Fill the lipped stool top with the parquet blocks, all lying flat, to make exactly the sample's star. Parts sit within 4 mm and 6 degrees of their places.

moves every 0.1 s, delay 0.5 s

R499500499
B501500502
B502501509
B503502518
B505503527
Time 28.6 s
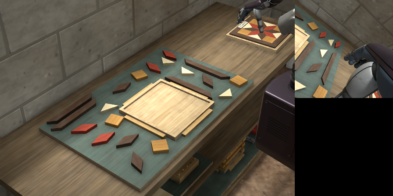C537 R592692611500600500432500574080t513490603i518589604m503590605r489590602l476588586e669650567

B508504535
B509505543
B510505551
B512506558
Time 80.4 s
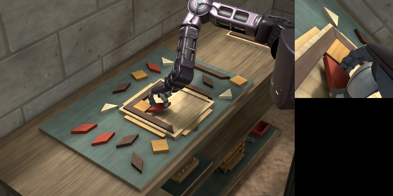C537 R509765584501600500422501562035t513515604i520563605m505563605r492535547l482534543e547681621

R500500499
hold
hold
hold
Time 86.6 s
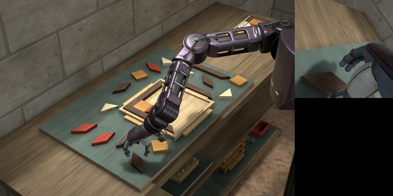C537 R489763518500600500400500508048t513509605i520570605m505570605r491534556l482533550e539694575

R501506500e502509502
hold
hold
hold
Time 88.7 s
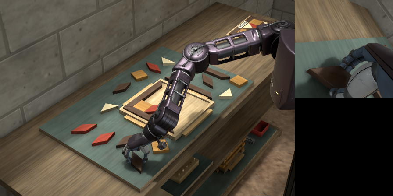C537 R489770518500600500400500508035t513516604i520564605m505564605r492533552l482533547e540703575

R509489539500487500500
R511490548500484500500i500494499r500501498l500501498e504494564
R512493553500482500500
R512495553500481500500
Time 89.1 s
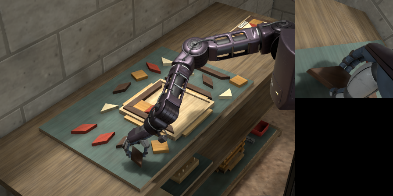C537 R490762520500600500400500505035t513516604i519564605m505564605r492533550l482533545e539698579

R513496553500481500500
R513497552501482499500r500501500
R512499552501482499500e526490549
R512500552500482500500e529489546
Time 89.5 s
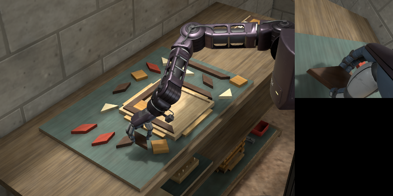C537 R493758538499600500401499484035t513516604i520564605m505564605r492534548l482535543e540695604

R512501552500482500500e530489542
R512503552500482500500t501512498r499501499
R512504552500482500500
R512506551501482500500
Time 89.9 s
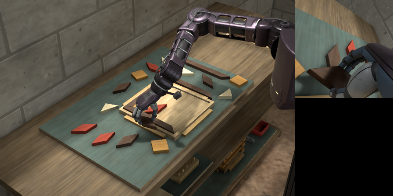C537 R498757561500600500409500458035t513516604i520564605m505564605r492535547l482535543e550692627

R511506545501484500500
R509506536501486500500
R506506524500490500500
R504506515500493500500
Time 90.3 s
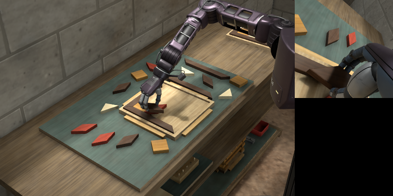C537 R503758583500600499423499437035t513516604i520564605m505564605r491536547l482535543e562688643

R503503507
R502501502
hold
hold
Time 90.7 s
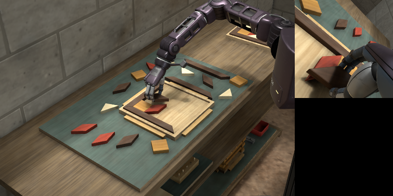C537 R506761599499600499436499423035t513516604i520564605m505564605r491536547l482535543e571691650

hold
hold
R501505499501500499500
R501510500
R501512500
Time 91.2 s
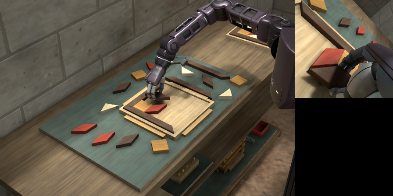C537 R506762601499600499438499421035t513516604i520564605m505564605r491536547l482535543e572692651

R500510500500501500500
R500507500
R499504500
hold
R500501499
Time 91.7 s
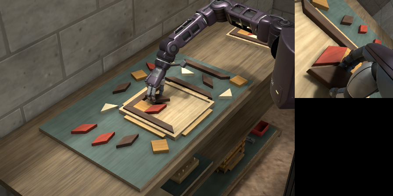C537 R507765601500600500438500421035t513516604i520564605m505564605r491536547l482535543e571694650

hold
hold
R500500500t501509499i500496500m500495499
Rt500503500i500499500m500498500
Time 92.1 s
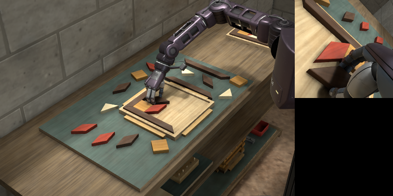C537 R506768602501600500438500422035t513516604i520564605m505564605r491536547l482535543e571695650

Rt500499500i500501500m500501500
Rt500497500i500503500m500503500
Rt500497500i500504500m500504500
Ri500503500
Ri500501500m500504500
hold
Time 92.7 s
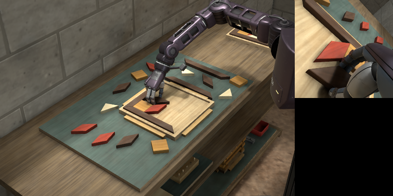C537 R506768602500600500438500422036t513515605i520564605m506564605r491536547l482535543e571695650

R500498498m500505500
R500493498
R502488500m499504500
R511489508502500498500t500499500m500499500r500499502l500500501
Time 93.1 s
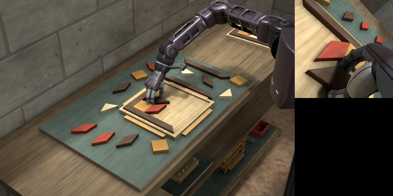C537 R506768602500600500438500422042t513512605i520568605m506566605r491536547l482535543e571695650

R520493517504500497500m500498500r500498505l501498504e516491511
R525498522505500496500r500498504l500499503e520491513
R524501521505499496500t499499500r500499506l501498503
R515506512l501499503
R505509502r500501503
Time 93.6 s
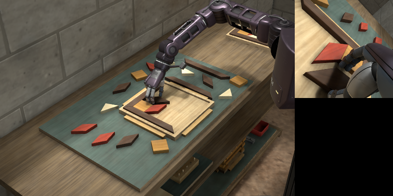C537 R506765602500600500438500422044t513512605i520567605m506570605r491536547l482535543e571694650

R497507494r500500502
R493503490l500500501
R492502489l500500501
R493502491i500501500
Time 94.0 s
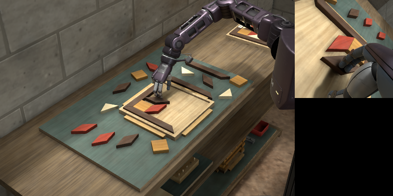C537 R515764610505600506438508422044t513511605i520567605m506569605r491533552l482533546e579691655

R495502493m500504501
R497501495
Rm499505502
Rm499506502
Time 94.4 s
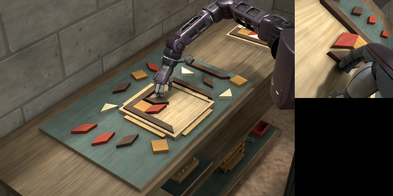C537 R515766609506600507439509422043t513511605i520567605m506565604r491533555l482532549e576692654

R500502500
R502501503i499501500m499507501
R502496503
R502490502
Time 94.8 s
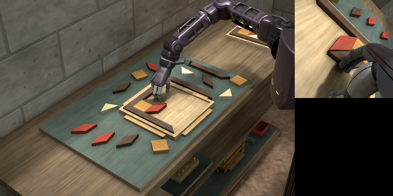C537 R513766607506600507439509421043t512511605i520567605m506565604r491533556l482532549e575692653

R501491500m501500500
Ri501500500m501497499
R501499499
hold
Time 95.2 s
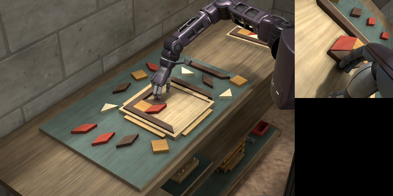C537 R514766608506600507439509421045t512511605i520568605m505569606r491533556l482532550e576692653

Rm500499500
Rm500499500
R501497503500504500500t500494500i500506500m500505500
R501493511500511501500
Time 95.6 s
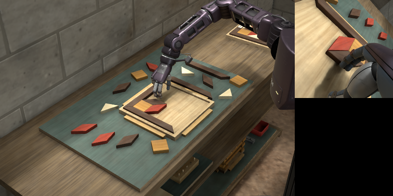C537 R514764608506600507439509421046t512511605i520568605m505570605r491533556l482532550e577691654

R501490521500520501500
R502489530499527501500
R502490534499531501500
R501492535500533501500
R501494535500533501500
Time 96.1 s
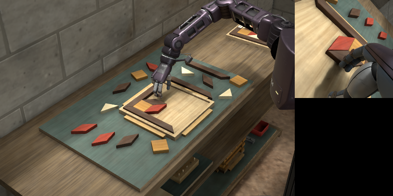C537 R514763609506600507437509423047t512510605i520569605m505569605r491533556l482532550e577691654

R501495535500533502500
R502496536500533502500
R502498536500534501500e511500504
R502499535500533501500e507499503
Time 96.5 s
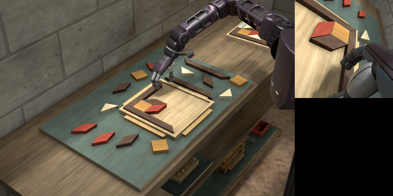C537 R514759621507600504414508449056t512505605i520574605m505574605r491533556l482532550e586690659

R501499535501533502500e503499501
R501500535501533502500
R502502535501534501500
R502503535501533501500
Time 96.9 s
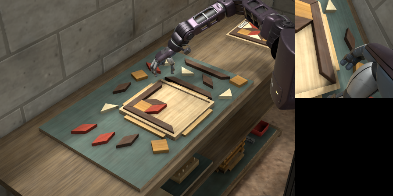C537 R515757638505600500400505500056t512505605i520574605m505574605r491533556l482532550e595691662

R501503535501533501500
R501504535501533501500
R501505534501533501500
R502506532502530500500
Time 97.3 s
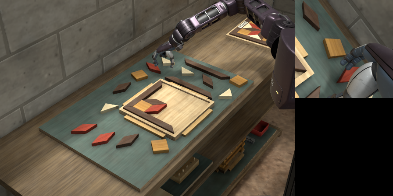C537 R515757653503600498411503546056t512505605i520574605m505574605r491533556l482532550e596690662

R501506527502526500500e482499494
R501506520501520500500e483498494
R501505513501514501500e488500495
R501504507501507500500e493501497
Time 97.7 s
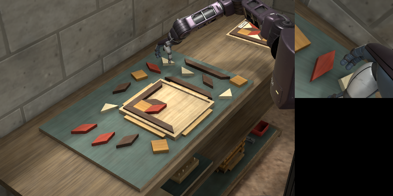C537 R515759668501600498443502582056t512505605i520574605m505574605r491533556l482532550e591691660

R501502503501503500500e497501498
Re498501499
hold
hold
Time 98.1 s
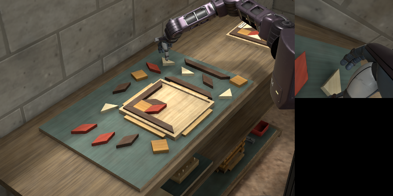C537 R515762679500600499474501597056t512505605i520574605m505574605r491533556l482532550e584691658

hold
hold
R500507499
R499515498500499500500
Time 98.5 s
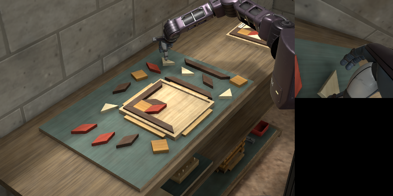C537 R515763680500600500479500598056t512505605i520574605m505574605r491533556l482532550e583691657

R499516499
R500513499
R501509499
R501506499500500500500
hold
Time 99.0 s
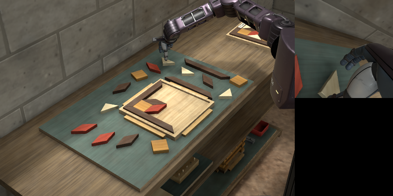C537 R515765680500600500478500598056t512505605i520574605m505574605r491533556l482532550e582692657

hold
hold
Rt500511500i500488500m500489500
hold
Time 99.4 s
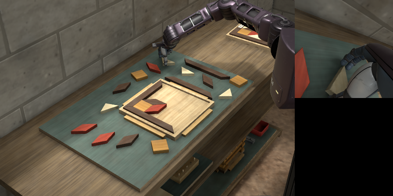C537 R515770680500600500478500597056t512505605i520574605m505574605r491533556l482532550e581694656

Rt500510500i500494500m500495500
Rt500499500
Rt500504499i499500500m500497499r500501499
Ri499498500r500500497l500500498
R500497499t500506499i499497499m500495499l501500498
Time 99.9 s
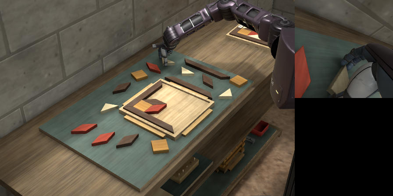C537 R515771680500600500478500598046t512509605i520568605m505569605r491533556l482532550e581694656

R500493499i499496499m500495499r500500498
R501485499t500506500r500500498l501501498
R501476499i500498500m500495499r500500498
R500474493500497500500
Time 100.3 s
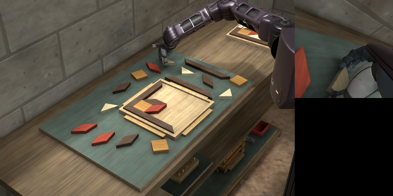C537 R515771680500600500478500598043t512511605i520565605m505567605r491534555l482532549e581694656

R499481483500490500500
R497487471500482500500r500501499l500501499
R497491462500476500500
R496492455500472500500
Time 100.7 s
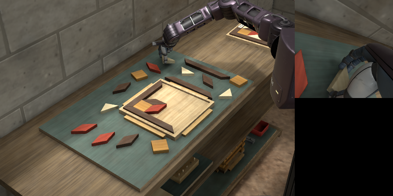C537 R515765680500600500478500598041t512511605i520563605m505567605r491534552l483533546e583692657

R496494453500471500500
R496495452499471500500
R496497453499471500500
R496498453499470500500
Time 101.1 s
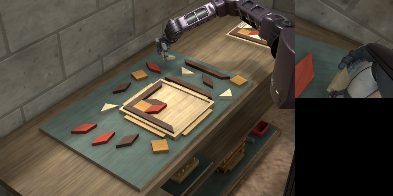C537 R514759670500600500456500590041t512511605i521563605m505566605r492534551l482534545e588690659

R496499453500470500500
R496501453500471500500
R495502452500471500500
R495503452499471500500
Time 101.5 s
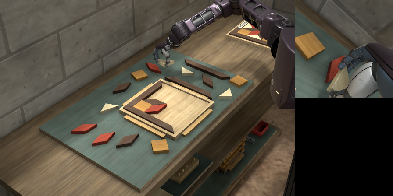C537 R512757650500600500423500564041t512511605i521563605m505566605r492534551l482534545e590690660

R496504453499471500500
R497505457500472500500
R497506463500476500500
R498506471499482500500
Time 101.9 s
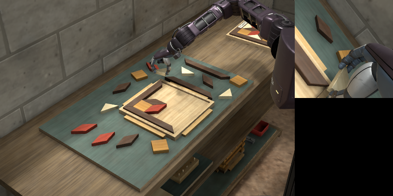C537 R511757633500600500405500531041t512511605i521563605m505566605r492534551l482534545e589691659

R498505481499489500500
R500503489500494500500
hold
R501500498
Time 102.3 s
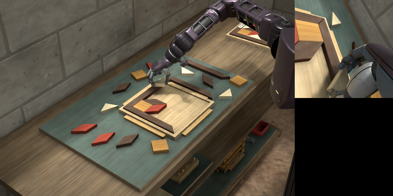C537 R509760613500600500401500487041t512511605i521563605m505566605r492534551l482534545e581691656

hold
hold
hold
hold
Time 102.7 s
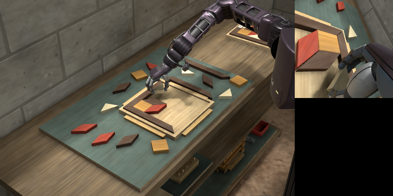C537 R509761608500600500403500476041t512511605i521563605m505566605r492534551l482534545e578692655

R500500499
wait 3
R501506500
R502511500500499500500
R502513500
R501511499
R501508499
R501504499
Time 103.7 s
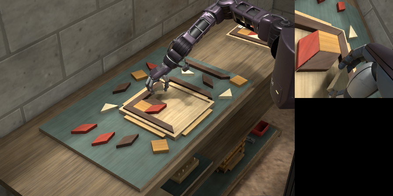C537 R508761608500600500403500476041t512511605i521563605m505566605r492534551l482534545e578692655

R501502499
Rt499506499i499499500m501496499r500501499
hold
hold
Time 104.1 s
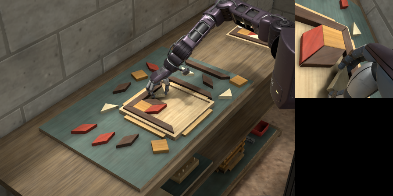C537 R509767608500600500403500476041t512511605i521563605m505566605r492534551l482534545e577694654

Rt500503500m500503500
Rt500505500
Ri499498500m500503501
Rt501505500m500503501
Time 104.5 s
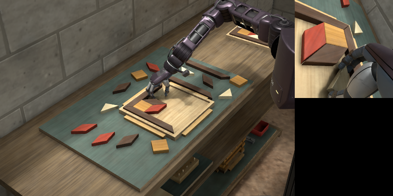C537 R509768608500600500403500476041t512511605i520564605m505566605r492535550l482534545e577695654

Rt501505500m500503500
hold
R500500499
hold
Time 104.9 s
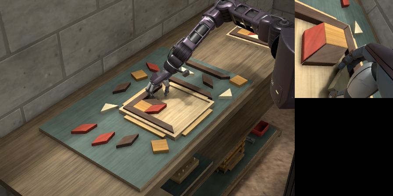C537 R509768608500600500403500476041t512513604i520564605m505570605r492535550l482534545e577695654

hold
Rt500499500i500499500
Rt500500499i500501500
Rt500498500i500502500m500502500
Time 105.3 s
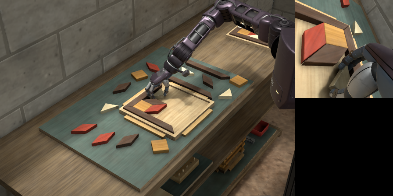C537 R509768608500600500403500476040t512516605i520563605m504573605r492535550l482534545e577695654

Rt500496500i500505500m500505500
Rt500492500i500509500m500507500r500500501l500500501
Ri500509500m500508500
Rt501495500i500505500m500508500r500500502
Ri500501500m500508500l500500501
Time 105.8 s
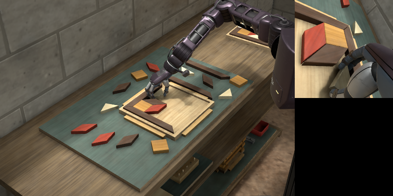C537 R509768608500600500403500476041t512515604i520563605m505573605r492535550l482534545e577695654

R500496500m500508499r500500502l500500501
R499489500l500500501
R499488499m500506499r500500502l500500501
R500493499l500500501
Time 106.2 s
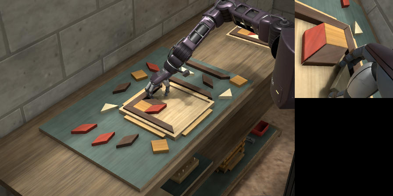C537 R509768608500600500403500475052t512509604i520571605m505576605r492535551l482534546e577695654

Rm500499500l500500501
Rm500492501r500499501l500500501
Rm500489501
Rm500490501
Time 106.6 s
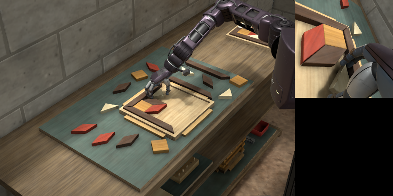C537 R509765608500600500403500475059t513506605i520573605m506583605r492535553l482534547e578694654

R508499502500502499500m500494500r500499501l501499502
R522498507501506497500
R533498510501508495500l500499501
R537499511501509494500l500499500
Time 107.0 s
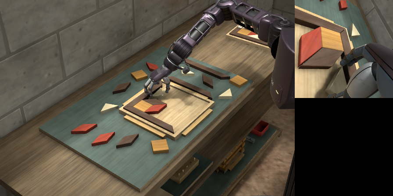C537 R509764608500600500403500476058t513506605i520573605m505582605r492535554l482534548e578693654

R529503509501507495500
R514509504
R500510500
R490506498
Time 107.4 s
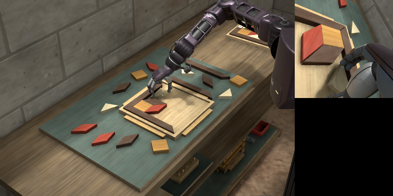C537 R514764610503600500402503481053t513506605i520573605m505572605r492534555l482533550e584693657

R486501497
R487499497
R490499496m500501500e490497496
R492499495
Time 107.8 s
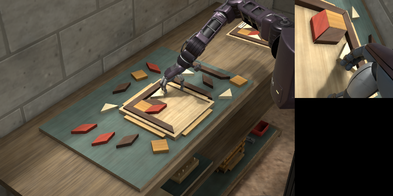C537 R524766614508600501401508489053t513506605i520573605m505572605r492533555l482533550e588694659

R493500492
R493501492m500504500
R494501492
R494500492m500505501
